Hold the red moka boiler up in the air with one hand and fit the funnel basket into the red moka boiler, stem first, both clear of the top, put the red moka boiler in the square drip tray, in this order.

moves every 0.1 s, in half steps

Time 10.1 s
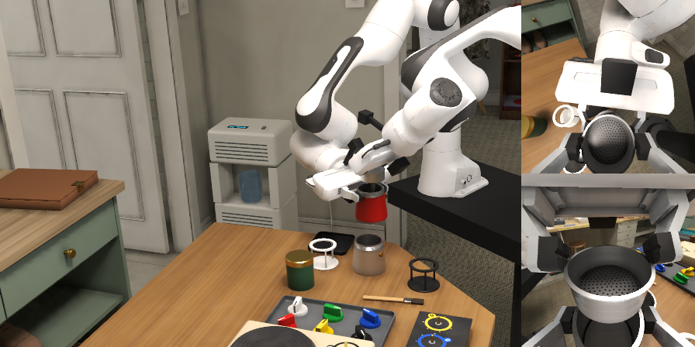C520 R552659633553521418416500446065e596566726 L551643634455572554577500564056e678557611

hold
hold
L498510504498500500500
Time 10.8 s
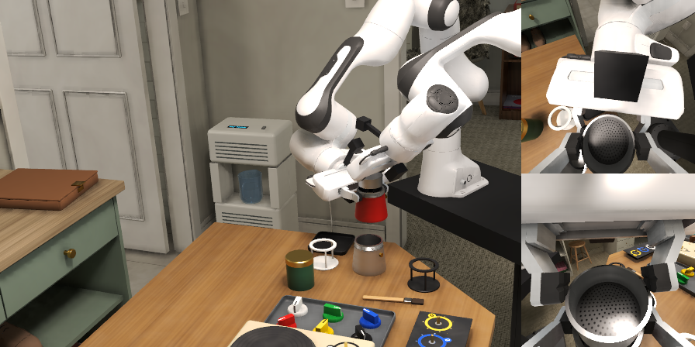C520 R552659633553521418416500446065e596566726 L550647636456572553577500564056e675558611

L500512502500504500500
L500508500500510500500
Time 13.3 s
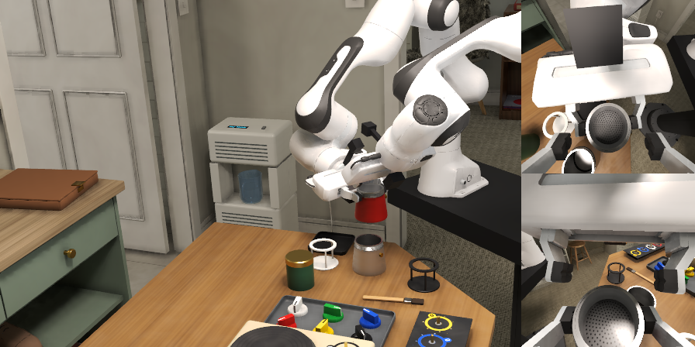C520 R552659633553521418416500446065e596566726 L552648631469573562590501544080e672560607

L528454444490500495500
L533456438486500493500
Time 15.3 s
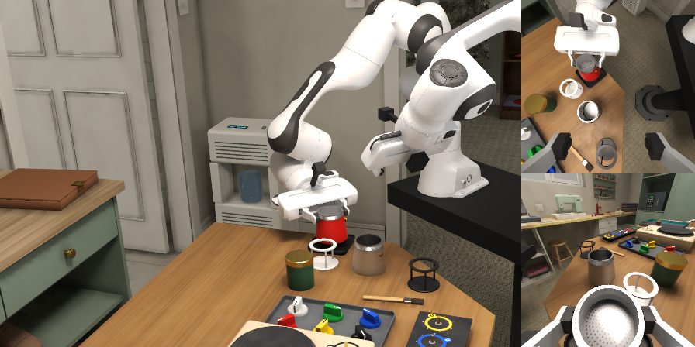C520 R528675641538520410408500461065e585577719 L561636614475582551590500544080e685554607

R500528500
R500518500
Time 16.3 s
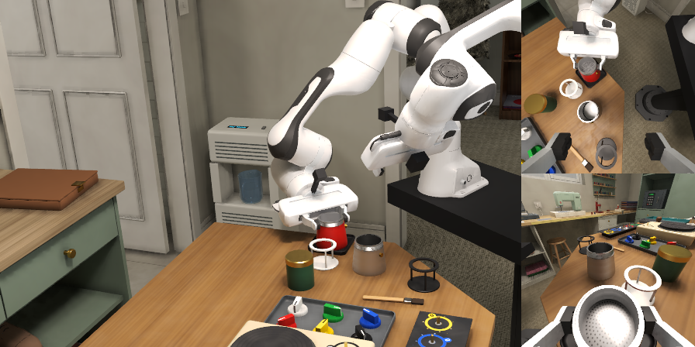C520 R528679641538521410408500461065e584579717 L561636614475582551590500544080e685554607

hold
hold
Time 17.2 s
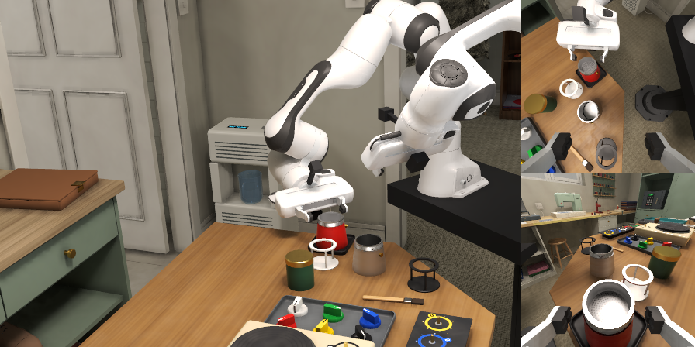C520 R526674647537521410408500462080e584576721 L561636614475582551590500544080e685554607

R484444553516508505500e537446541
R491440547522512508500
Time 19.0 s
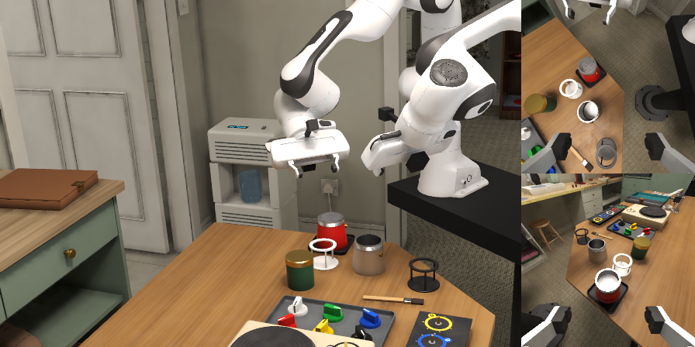C520 R522655663521546414403500476080e599557741 L561636614475582551590500544080e685554607

hold
hold
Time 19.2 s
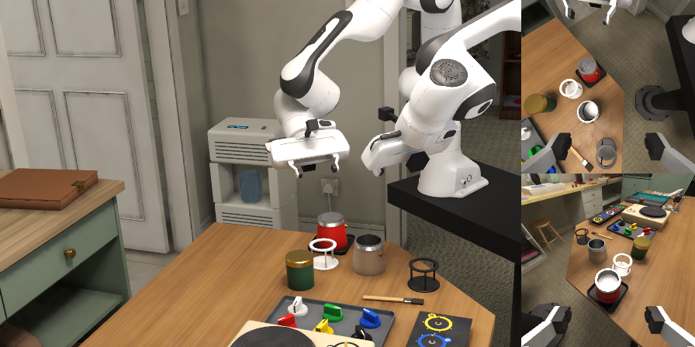C520 R522655663521546414403500476080e599557741 L561636614475582551590500544080e685554607

done
